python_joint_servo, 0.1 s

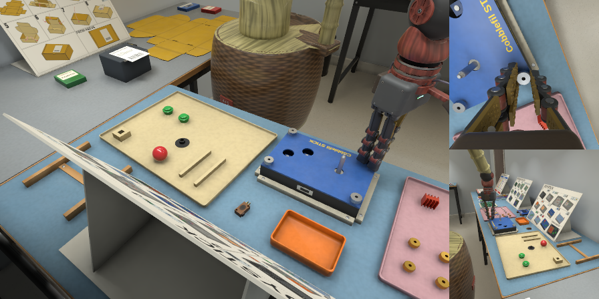R joints -65 15 35 91 0 38 167, 260 500 63, 0 0 -100, -98 21 0, 17. Torso joints 247. Camera 764 599 457, -51 -55 -66, -72 69 -1
arm.servo_j([-1.140, 0.268, 0.619, 1.593, 0.000, 0.662, 2.923])
arm.gripper.move(0.017)
torso.move(0.247)

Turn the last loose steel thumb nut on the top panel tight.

arm.servo_j([-1.139, 0.264, 0.620, 1.595, -0.001, 0.653, 2.871])
arm.gripper.move(0.032)
